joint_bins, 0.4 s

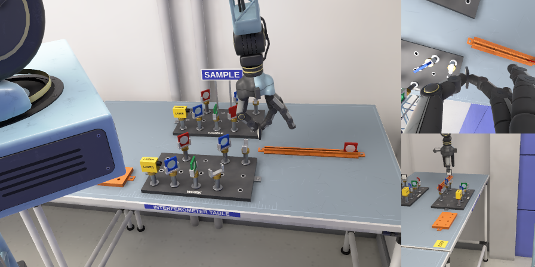R joints -27 68 9 88 -30 25 83, 678 376 158, 8 -4 -100, 90 -42 9, 0, tips 0 -14 175, 30 95 177, 0 9 177, -30 96 176. Torso joints 922. Base. Camera 131 -454 737, 33 79 -52, 90 -43 -10

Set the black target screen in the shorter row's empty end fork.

110 123 116 141 147 121 167 0 128 128 128 128 128 128 128 128 128 128 128 128 128 128 128 128
